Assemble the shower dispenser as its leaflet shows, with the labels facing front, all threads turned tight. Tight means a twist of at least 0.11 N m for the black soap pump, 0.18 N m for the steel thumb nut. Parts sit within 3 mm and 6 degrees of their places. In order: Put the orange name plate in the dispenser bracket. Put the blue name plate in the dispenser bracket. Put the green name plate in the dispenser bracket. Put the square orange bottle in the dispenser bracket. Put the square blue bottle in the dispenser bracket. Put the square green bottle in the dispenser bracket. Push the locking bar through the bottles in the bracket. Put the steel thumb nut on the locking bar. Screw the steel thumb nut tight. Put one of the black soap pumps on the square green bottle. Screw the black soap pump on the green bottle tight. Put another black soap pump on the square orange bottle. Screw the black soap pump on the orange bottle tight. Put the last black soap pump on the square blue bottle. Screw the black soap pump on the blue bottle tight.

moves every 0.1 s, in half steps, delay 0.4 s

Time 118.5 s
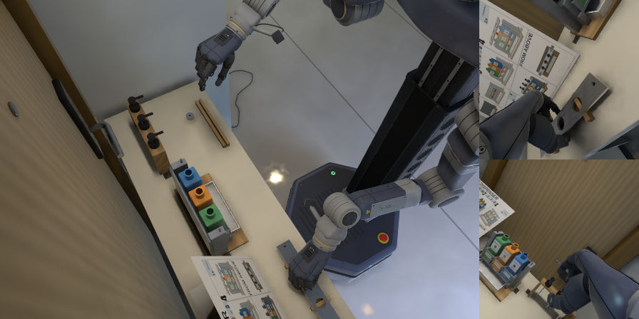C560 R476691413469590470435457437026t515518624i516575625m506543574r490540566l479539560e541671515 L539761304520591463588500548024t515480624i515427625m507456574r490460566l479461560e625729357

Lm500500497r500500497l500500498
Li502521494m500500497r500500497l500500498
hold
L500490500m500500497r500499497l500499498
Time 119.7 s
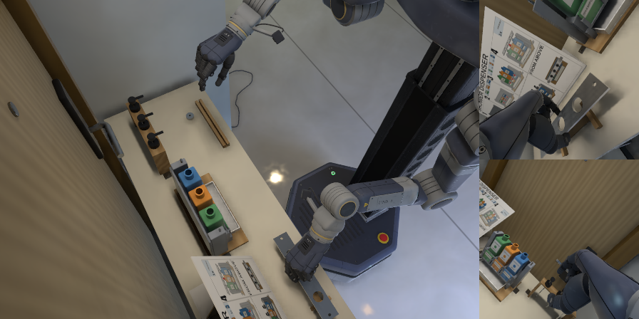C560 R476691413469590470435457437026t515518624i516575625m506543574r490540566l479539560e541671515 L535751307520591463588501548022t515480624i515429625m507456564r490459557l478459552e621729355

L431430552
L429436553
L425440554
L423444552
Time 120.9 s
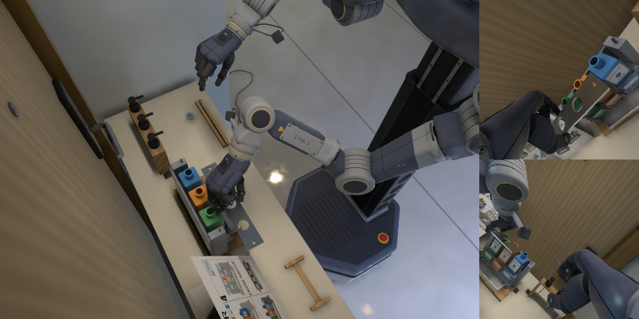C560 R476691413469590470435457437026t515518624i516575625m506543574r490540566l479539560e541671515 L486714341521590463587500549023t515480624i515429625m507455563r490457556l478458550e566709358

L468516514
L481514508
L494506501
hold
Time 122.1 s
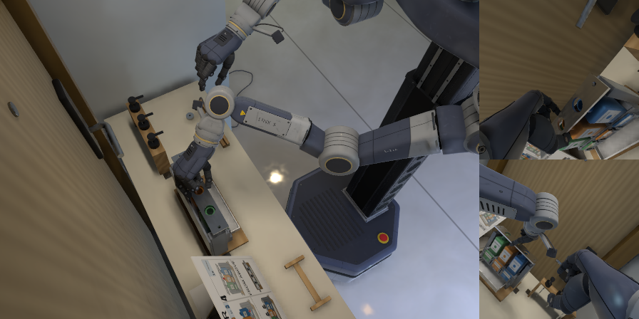C560 R476691413469590470435457437026t515518624i516575625m506543574r490540566l479539560e541671515 L468718351520591463587500549023t515480624i515429625m507455563r490457556l478458550e554694364

L504506499
L504508499
L504510499
L504510499
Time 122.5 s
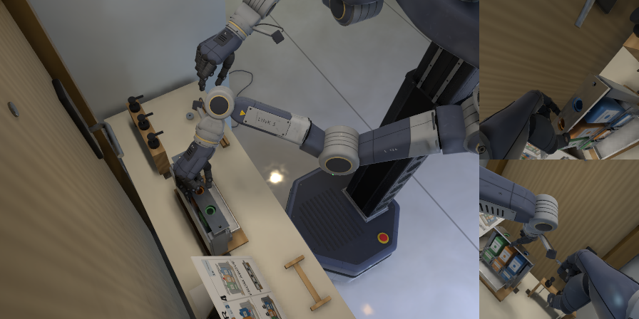C560 R476691413469590470435457437026t515518624i516575625m506543574r490540566l479539560e541671515 L469718351521591463587500550023t515480624i515429625m507455563r490457556l478458550e554694364

L502510500
L504512499
L504510497
L504508497
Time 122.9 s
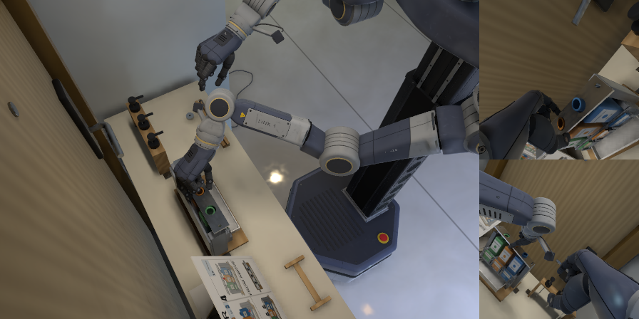C560 R476691413469590470435457437026t515518624i516575625m506543574r490540566l479539560e541671515 L469721351521591463587500549023t515480624i515429625m507455563r490457556l478458550e555695364

L504506499
L504506499
hold
hold
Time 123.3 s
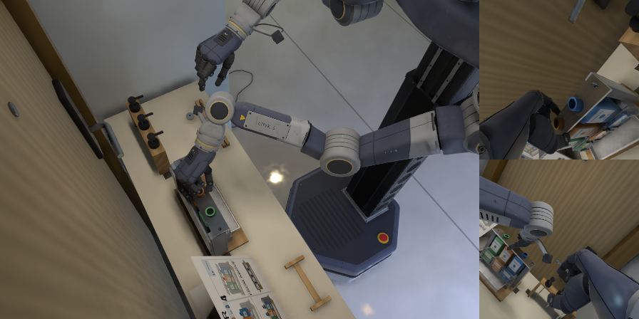C560 R476691413469590470435457437026t515518624i516575625m506543574r490540566l479539560e541671515 L469723351521591463587500549023t515480624i515429625m507455563r490457556l478458550e555696364

L502498500500500500500
hold
hold
L504500499
hold
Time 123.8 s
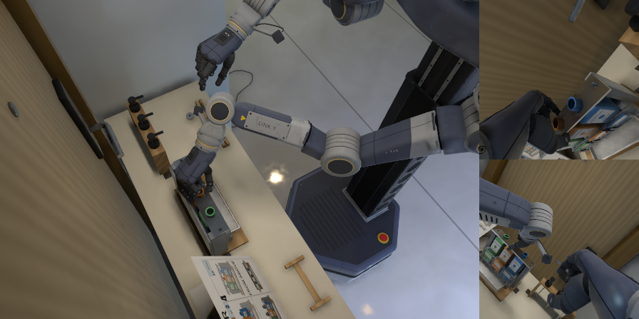C560 R476691413469590470435457437026t515518624i516575625m506543574r490540566l479539560e541671515 L469724351520591463587501549023t515480624i515429625m507455563r490457556l478458550e555696364

hold
Lt501486497i502514497
Lt500497500i500503500
Lt500501500i500499500
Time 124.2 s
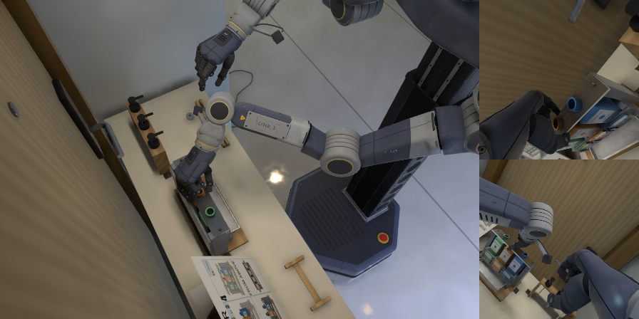C560 R476691413469590470435457437026t515518624i516575625m506543574r490540566l479539560e541671515 L468723351520590463587501549023t515480624i515429625m507455563r490457556l478458550e555696364

Lt500502500i500498500
Lt500503500i500497500
Lt500504500i500494500m500500501r500501501l500500501
Lt500508500i500488500m500501505r500502504l500502504
Lm500502507l501503504
Lt500504500i500496500m500501507r500502506l500501504
Lm500500506r500500504l501500502
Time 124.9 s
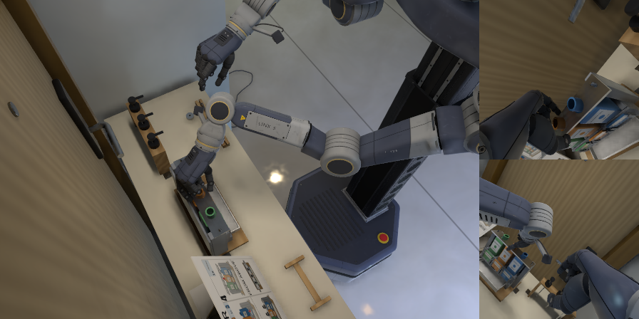C560 R476691413469590470435457437026t515518624i516575625m506543574r490540566l479539560e541671515 L469723351520590463587501549027t514483625i515426625m507455563r490457556l478458550e555696364

Lt501500500r500500504l501500502
Lr500500502l500500502
Lm500500501r500500502l500500502
Lr500500502l500500502
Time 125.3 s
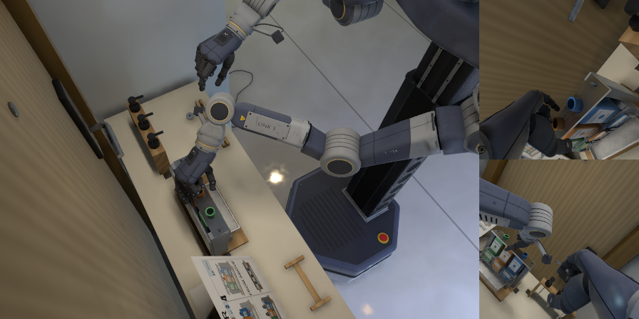C560 R476691413469590470435457437026t515518624i516575625m506543574r490540566l479539560e541671515 L469724351520590463587501549039t514490625i515415626m507457570r490459560l478461555e555696364

hold
Re500510498 Lr500501501
Re500538490 Ll501500501
Re500562480
Re501570473
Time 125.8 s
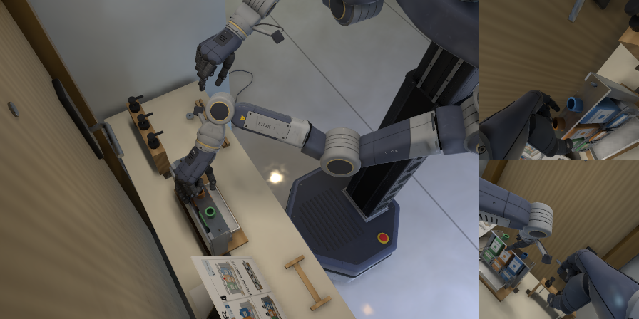C560 R476691413469590470435457437026t515518624i516575625m506543574r490540566l479539560e541671515 L469724351520590463587501549039t515490625i515416626m507457574r490459565l478460558e555696364

Re500570469
Re499568465
Re498566462
Re500560459
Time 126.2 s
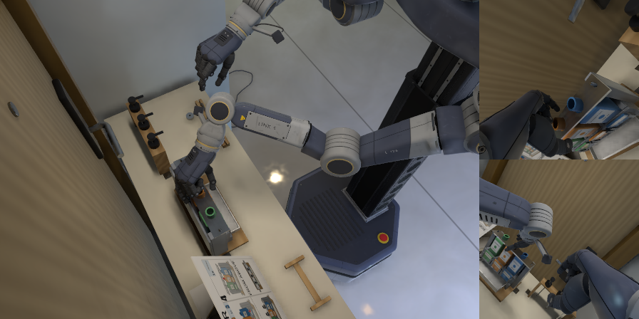C560 R476691413469590470435457437026t515518624i516575625m506543574r490540566l479539560e542679513 L469724351520591463587501549039t515490625i515416626m507457574r490460566l479461559e555696364

Re498538472
hold
hold
hold
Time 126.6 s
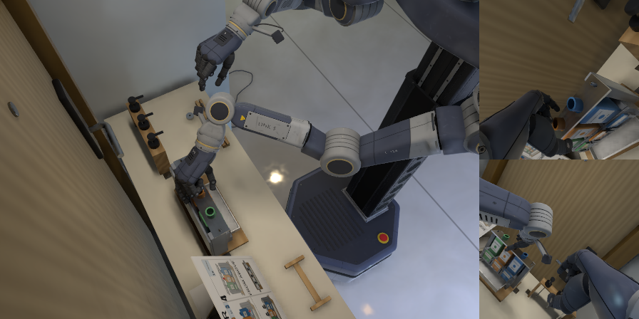C560 R476691413469590470435457437026t515518624i516575625m506543574r490540566l479539560e542693505 L469724351520591463587501549039t515490625i515416626m507457574r490460566l479461559e555696364

L504476499
L507456496
L526456485501506504500
L545468471502512510500t500497500i500503500
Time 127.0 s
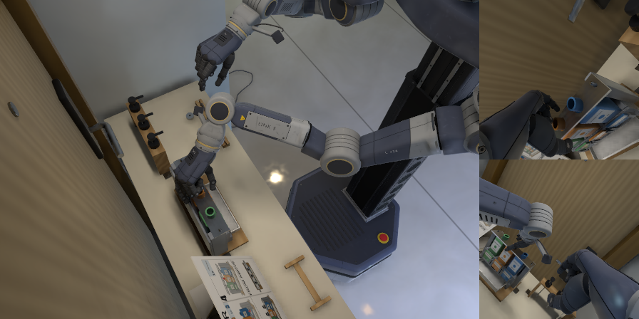C560 R476691413469590470435457437026t515518624i516575625m506543574r490540566l479539560e542698502 L469724351520590463587501549039t515490625i515416626m507457574r490460566l479461559e555696364

L563480459503518516500t500496500i500504500
L574488453504522520500i500504500
L580494450504526520500t500496500i500505500
L581494447504526522500i500505500
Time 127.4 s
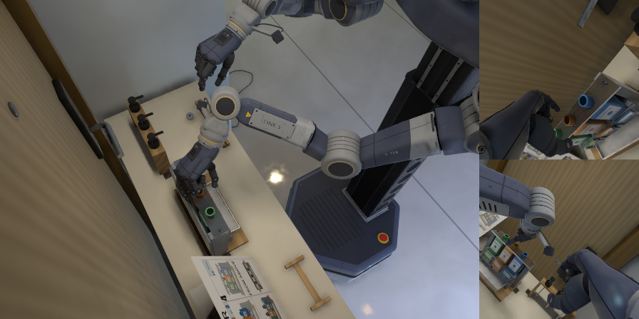C560 R476691413469590470435457437026t515518624i516575625m506543574r490540566l479539560e542698502 L472716349517591462588503547038t515490625i515416626m507457574r490460566l479461559e556697363

L583492447507526523500t500496500
L583490447508528521500t500499500i500503500
L583488445510528520500t500492499i501509499m500500499r500500499l500500499
L583490445511526522500t500498500i500500499m499500500r500499500l500501500
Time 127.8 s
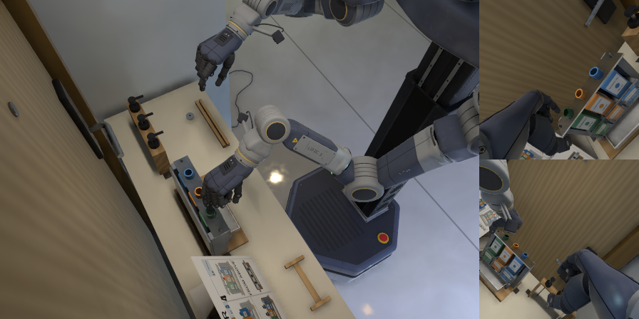C560 R476691413469590470435457437026t515518624i516575625m506543574r490540566l479539560e542698502 L486714338497593464594515531031t515485625i515422626m507457574r490460566l479461559e572714355

L583490445511526522500i500497500
L583488447512526520500m500500501l500500501
L583486447514528518500
L581486447514528520500t500501500
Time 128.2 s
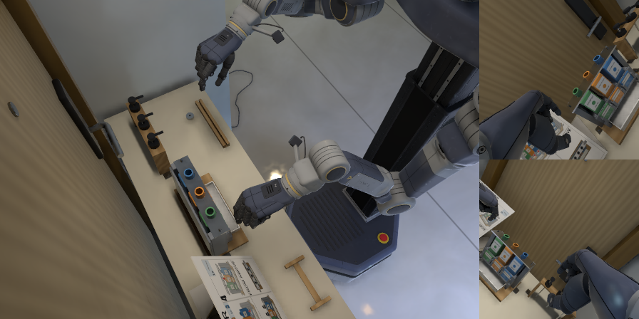C560 R476691413469590470435457437026t515518624i516575625m506543574r490540566l479539560e542698502 L501712328477593472595528515025t515482624i515427625m507457574r490460566l479461559e593725350

L578486450514526520500r500501500
L574488451515526515500
L568486454513524514500
L561486459513520512500
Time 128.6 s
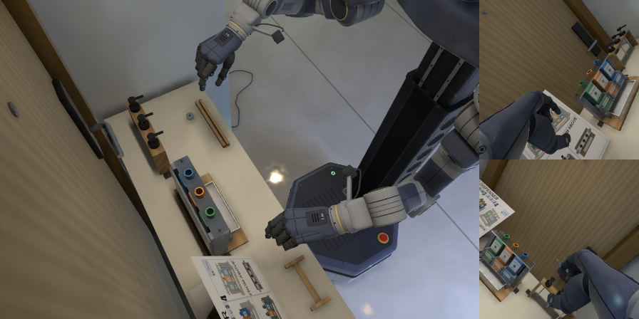C560 R476691413469590470435457437026t515518624i516575625m506543574r490540566l479539560e542698502 L520709316457589488590543497025t515481625i515424625m506457574r490459566l479461560e608729351

L555488467509514506500
L549490470505508503500
L540492474
L531494480
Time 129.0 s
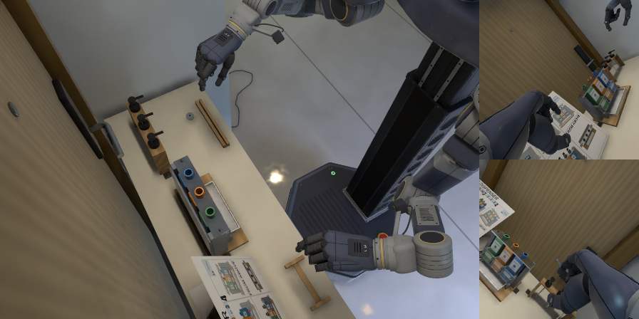C560 R476691413469590470435457437026t515518624i516575625m506543574r490540566l479539560e542698502 L535706306445583505582555487026t515482625i515424625m506457574r490460566l479461560e608729349

L518498488
L507500496
hold
hold
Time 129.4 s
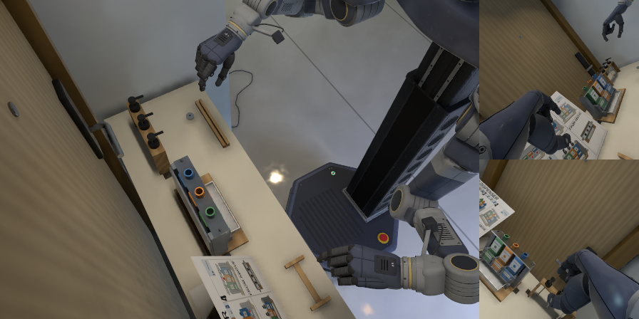C560 R476691413469590470435457437026t515518624i516575625m506543574r490540566l479539560e542698502 L544704300443581510580558485026t515482625i515424625m506457574r490460566l479461560e605727343

hold
hold
hold
L500500502
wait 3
R502500502
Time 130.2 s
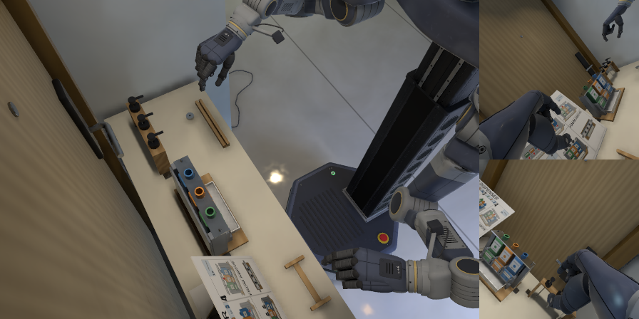C560 R476691413469590471435457437026t515518624i516575625m506543574r490540566l479539560e542698502 L546704299443582510580558485026t515482625i515424625m506457574r490460566l479461560e604727342

R493508505502502498500
R474526515505506493500
R452550528507510486500
R439572541511514482500
R432590550514516479500
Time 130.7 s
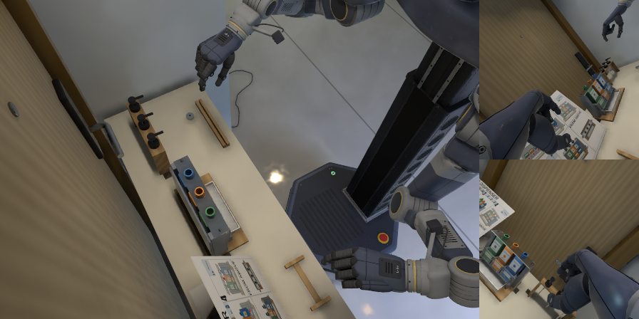C560 R476691413469590471435457437026t515518624i516575625m506543574r490540566l479539560e542698502 L545704299443582510580558485026t515482625i515424625m506457574r490460566l479461560e604727342

R434604560518518476500
R444610566520518476500
R456606566518516478500
R471594559517514480500
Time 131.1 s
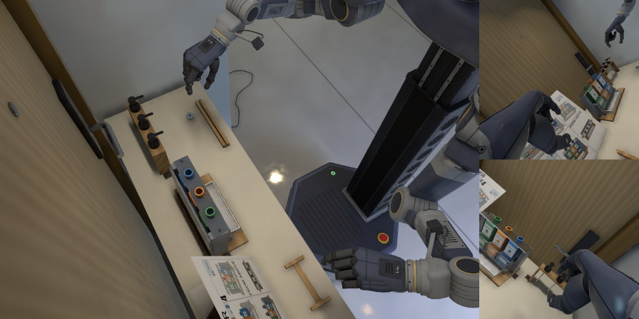C560 R465704420478595479426470440026t515518624i516575625m506543574r490540566l479539560e540698501 L545704299443582510580558485026t515482625i515424625m506457574r490460566l479461560e604727342

R483572548515510485500e491498498
R492544532511506492500e494494501
R497518515
R501504504502502500500
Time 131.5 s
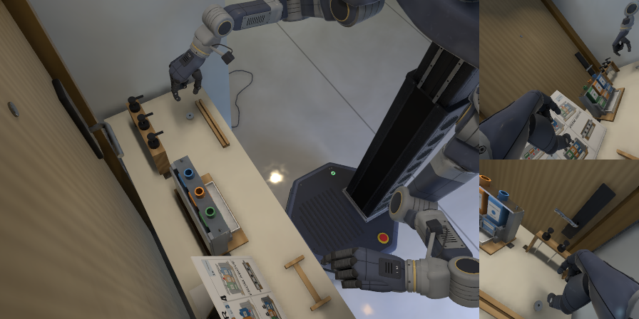C560 R454728435494600494415492448026t515518624i516575625m506543574r490540566l479539560e538699499 L545704299443582510580558485026t515482625i515424625m506457574r490460566l479461560e604727342

hold
hold
R502514498t500502500i500499500
R502532498498500502500t500507499i500494499m500500499r500500499l500500499
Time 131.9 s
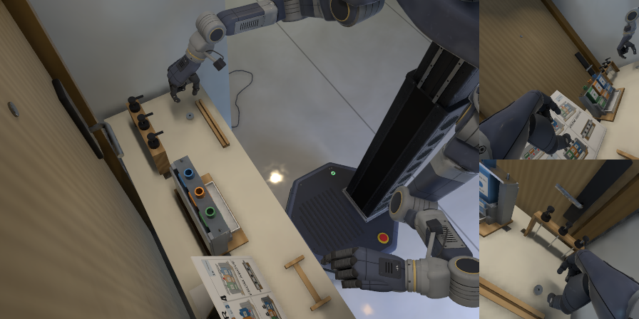C560 R452737441500600500413500451026t515518624i516575625m506543574r490540566l479539560e537699499 L545704299443582510580558485026t515482625i515424625m506457574r490460566l479461560e604727342

R504544499t500501500i500498500m499500500r500499500l500499500
R502548502m499500500r500500501
R502546500m500500501r500500501
R502540500t500499500i499501500
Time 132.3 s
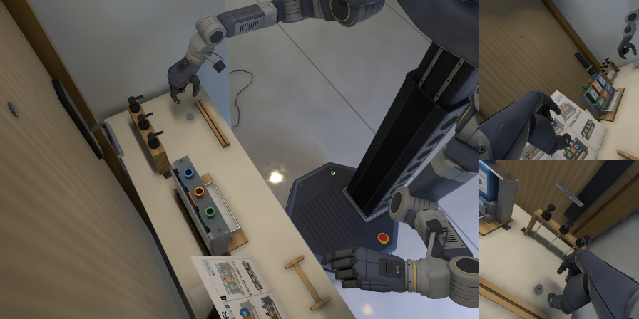C560 R452739441500600500413500451025t515519624i516575625m506543574r490540566l479539560e537700498 L545704299443582510580558485026t515482625i515424625m506457574r490460566l479461560e604727342

R502532500l500501500e503506495
R502524500
R502512500
hold
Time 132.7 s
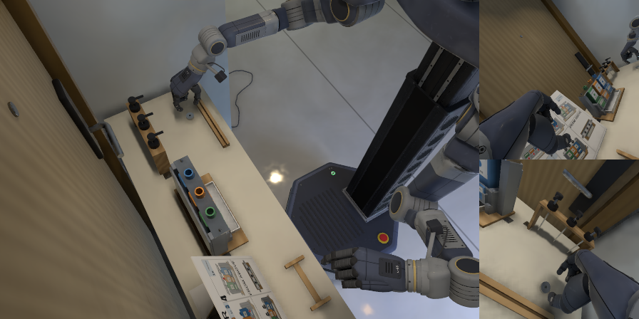C560 R452749441499600499413499451023t515520624i516573625m506543574r490540566l479538560e541704496 L545704299443582510580558485026t515482625i515424625m506457574r490460566l479461560e604727342

hold
hold
R502510502
R502524502
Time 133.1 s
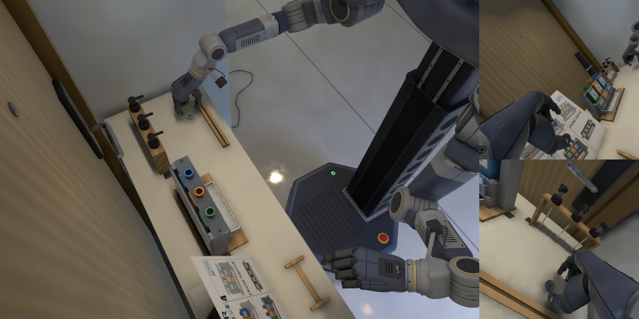C560 R452754441499600500413499451024t515520624i515574625m506543575r490540566l479539560e541705495 L545704299443582510580558485026t515482625i515424625m506457574r490460566l479461560e604727342

R502530502502500500500
R500528502
R500522502500500500500
R502518500
hold
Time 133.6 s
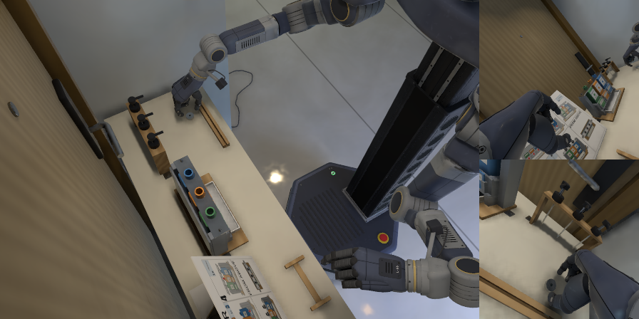C560 R452756441499600500413499451024t515520624i515574625m506543575r490540566l479539560e542706494 L545704299443582510580558485026t515482625i515424625m506457574r490460566l479461560e604727342

hold
hold
Rt500508500i500492500
Rt500512500i500488500
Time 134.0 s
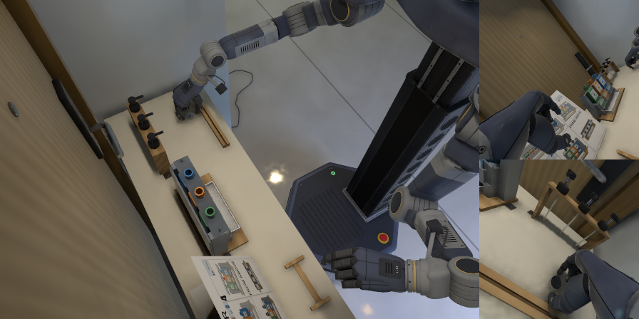C560 R452762441500600500413500451024t515520624i515574625m506543575r490540566l479539560e542708493 L545704299443582510580558485026t515482625i515424625m506457574r490460566l479461560e604727342

Rt500512500i501488500
Rt500502499i500497499m500500499r500500499
Rt500505498i501494498m500500498r500500498l500500498
Rt501510496i502489496m500500497r500500497l501500497
Rt501512497m500500497r500500497
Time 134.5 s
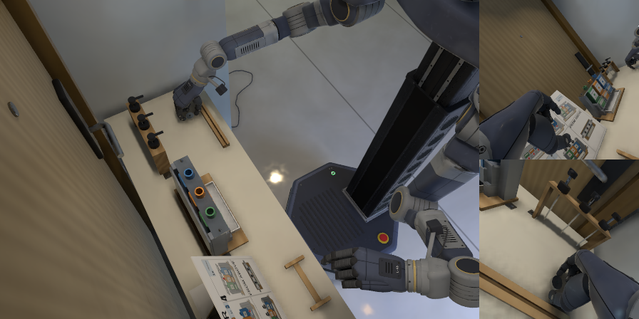C560 R452763441500600500413500451014t515526624i515567626m506543575r490540566l479539560e542708492 L545704299443582510580558485026t515482625i515424625m506457574r490460566l479461560e604727342

Rt501512497i501488497m500500497r500500497l501501497
Ri501489497m500500497r500500497
Rm500500497r500500497l500500498
Rm500500497r500500497l500500498
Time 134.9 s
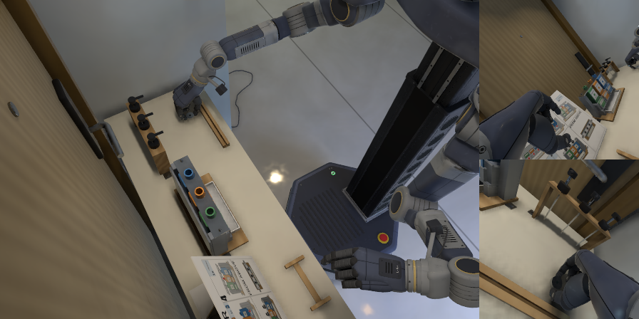C560 R452762441500600500413500451011t515528624i515565625m506543573r490540565l478539559e542708492 L545704299443582510580558485026t515482625i515424625m506457574r490460566l479461560e604727342

R502490498
R503474495m500500497r500501497l500501498
R503458483500494500500
R502450469500486500500m500500497l500501498
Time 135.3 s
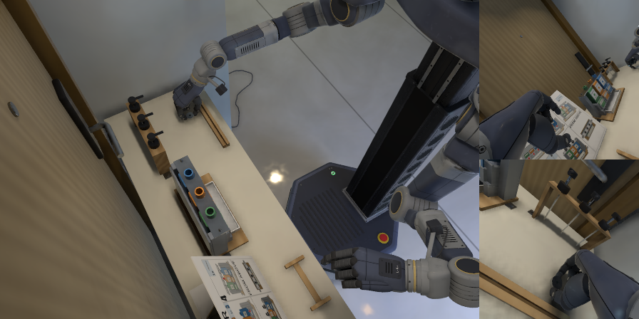C560 R452763441500600500413500451010t515529624i515564625m506544569r490540561l479540555e542708492 L545704299443582510580558485026t515482625i515424625m506457574r490460566l479461560e604727342

R502442451500478500500e459470508
R504434440500470500500m500501498r500501499l500501499e448462506
R505428432500466500500e441460500
R506428425500464500500
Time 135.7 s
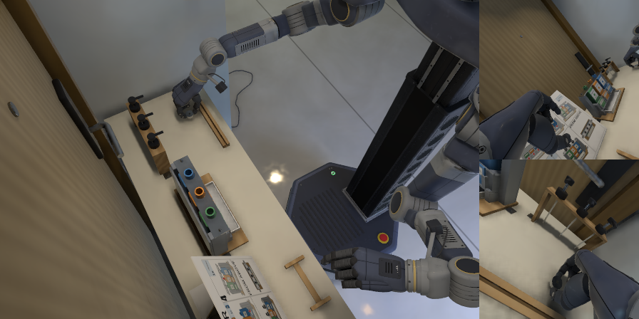C560 R452758440500600500413500450010t515529624i515564625m507544565r490541557l479541552e541707493 L545704299443582510580558485026t515482625i515424625m506457574r490460566l479461560e604727342

R507428421500464500500r499502499
R506432419500464500500
R508436417498462500500
R510438415498462500500e435458458
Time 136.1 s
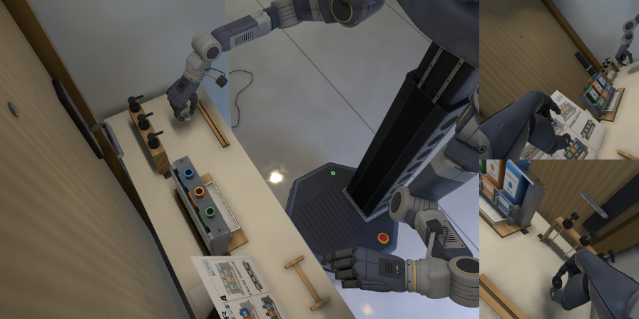C560 R452746429500600500424500435010t515529624i515564625m507544563r490541557l478542551e531700494 L545704299443582510580558485026t515482625i515424625m506457574r490460566l479461560e604727342

R510442415500464500500e437458451
R510450415500466500500e442462444
R510460418500470500500e452470442
R510468427500472500500e460474443
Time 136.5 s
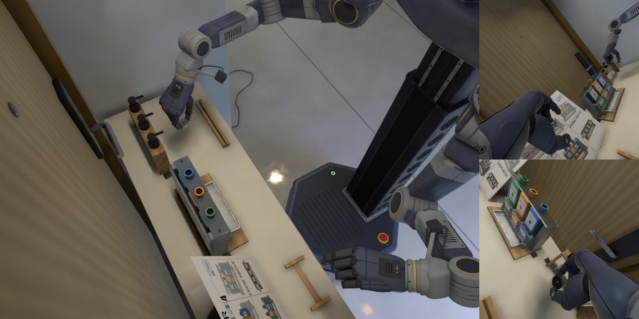C560 R453731412500600501444500417011t515529624i515564625m507545563r490543556l478542551e517692489 L545704299443582510580558485026t515482625i515424625m506457574r490460566l479461560e604727342

R510476435498476500500e467478445
R507486444498480500500
R505494452498484500500
R503500463500488500500
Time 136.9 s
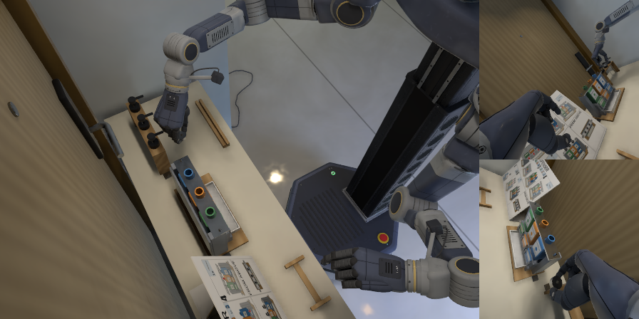C560 R455719391500600501471501404011t515529624i515564625m507545563r490543556l478542551e504683478 L545704299443582510580558485026t515482625i515424625m506457574r490460566l479461560e604727342

R501502475500492500500
R502502489
hold
hold
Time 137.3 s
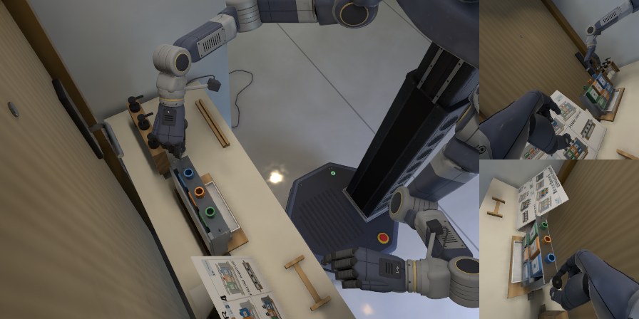C560 R456716378500600500486500401011t515529624i515564625m507545563r490543556l478542551e499680467 L545704299443582510580558485026t515482625i515424625m506457574r490460566l479461560e604727342

hold
hold
hold
R500498502
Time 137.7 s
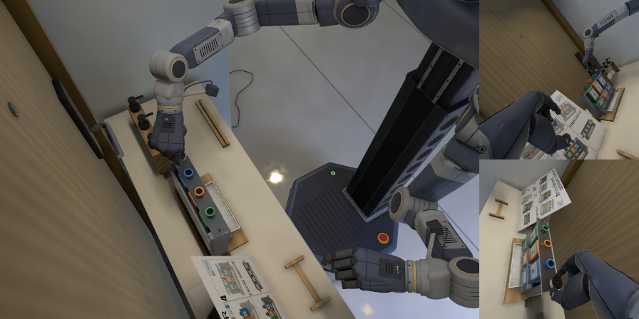C560 R456716374500600500490500400011t515529624i515564625m507545563r490543556l478542551e498679464 L545704299443582510580558485026t515482625i515424625m506457574r490460566l479461560e604727342

hold
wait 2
R502500502
R502502502498500502500
R503504504
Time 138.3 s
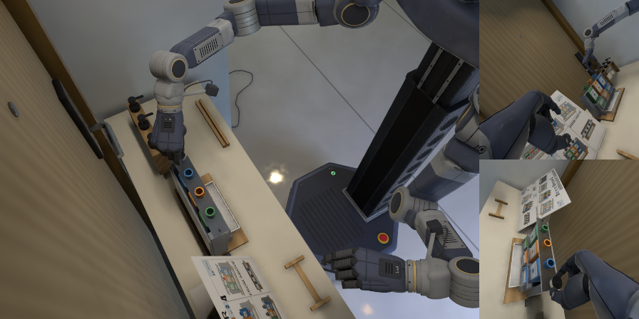C560 R455716375500600500490500401011t515529624i515564625m507545563r490543556l478542551e498679464 L545704299443582510580558485026t515482625i515424625m506457574r490460566l479461560e604727342

R503504504498500500500
R502504502
R502506500
R502508500
R502510502
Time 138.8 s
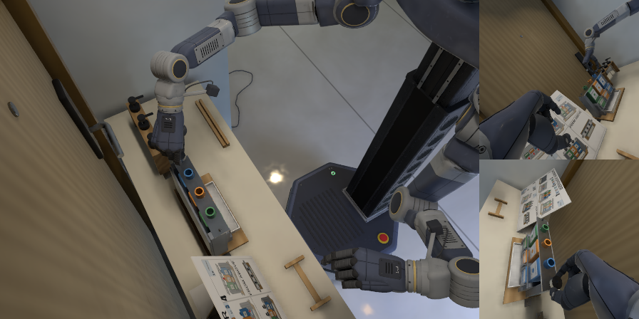C560 R455717375499600499490499401011t515529624i515564625m507545563r490543556l478542551e498680464 L545704299443582510580558485026t515482625i515424625m506457574r490460566l479461560e604727342

R502510502
R502510502
hold
R502498502
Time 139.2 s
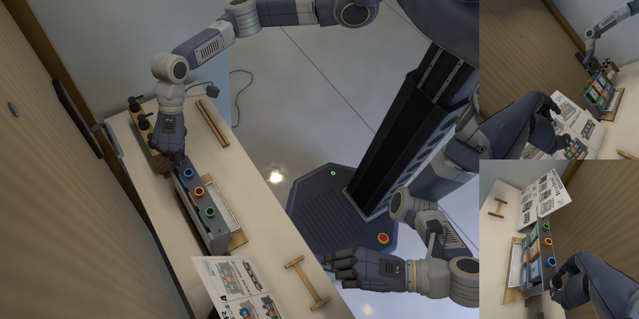C560 R455719375499600499490499401011t515529624i515564625m507545563r490543556l478542551e498681464 L545704299443582510580558485026t515482625i515424625m506457574r490460566l479461560e604727342

R502498502
hold
hold
hold
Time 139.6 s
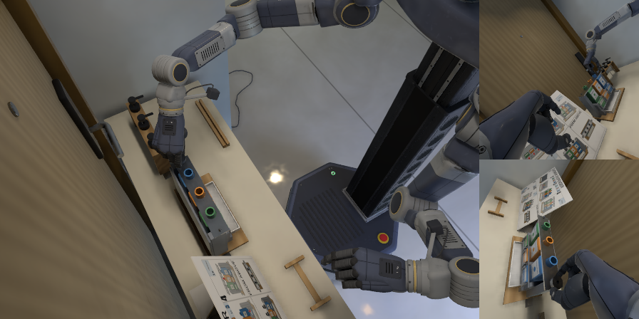C560 R455720375499600499490499401010t515529624i515565625m507545563r490543556l478542551e499682464 L546704299443582510580558485026t515482625i515424625m506457574r490460566l479461560e604727342

hold
hold
R504502501
R504506501
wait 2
R502506502
R504508501500504500500
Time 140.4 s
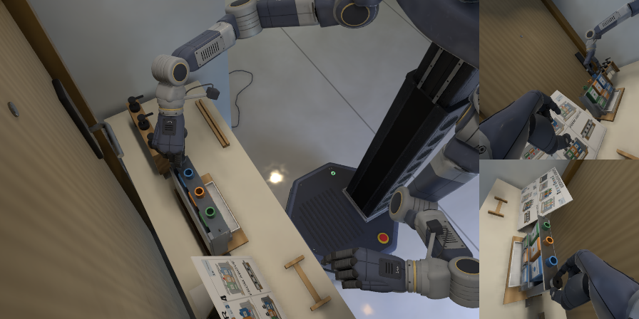C560 R455720375499600499490499401010t515529624i515565625m507545563r490543556l478542551e499682464 L545704299443582510580558485026t515482625i515424625m506457574r490460566l479461560e604727342

R504508501502528498500
R503508504502556498500
R502506502500568500500
R502506502500570500500
R502508502500570498500e500500498
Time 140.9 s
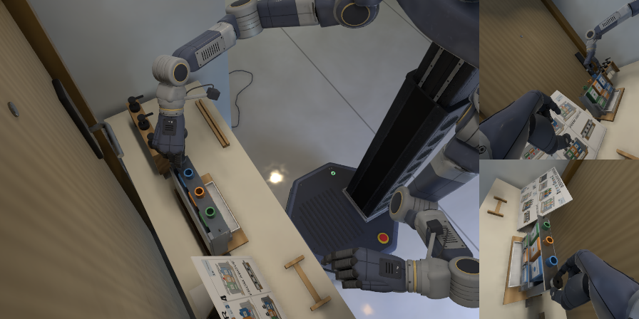C560 R455720375499600498489498401010t515530624i515565625m507545563r490543556l478542551e499683465 L546704299443582510580558485026t515482625i515424625m506457574r490460566l479461560e604727342

R502506502500570498500t503509498i502487497
R502506502502572500500
R502508502502566500500t501507499i501490498
R504506501500542500500t500503499i501497499
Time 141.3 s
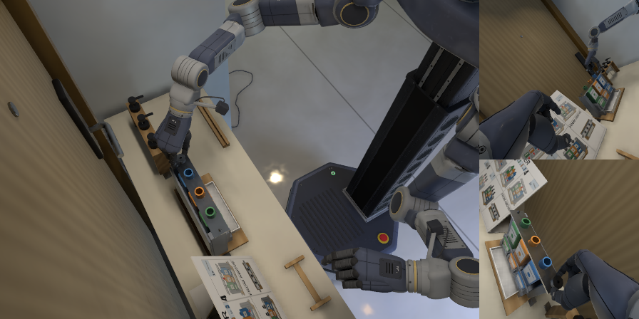C560 R456720375499600499446498416010t514530623i515565625m507545563r490543556l478542551e501684468 L546704299443582510580558485026t515482625i515424625m506457574r490460566l479461560e604727342

Rt499500500i500501500
Rt500498500i500502500
Rt500497500i500503500
R502500502t500496500i500504500
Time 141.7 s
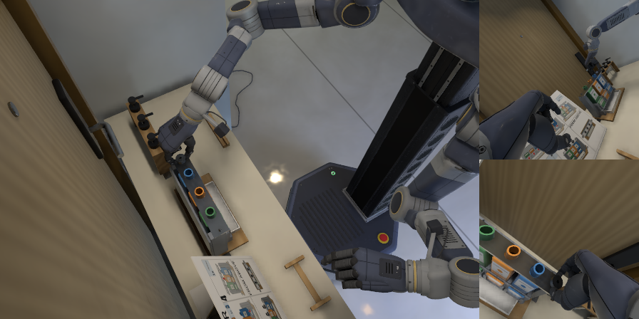C560 R455720375499600499412499453010t515529624i515565625m507545563r490543556l478542551e500684463 L546704299443582510580558485026t515482625i515424625m506457574r490460566l479461560e604727342

Rt500495500i500505500m500499505r500498504l501498503
Rm500498507r500499503l500499503
Rt501497501m500498507r500498507l500499504
Ri500500499m500500506r500500504l500499502
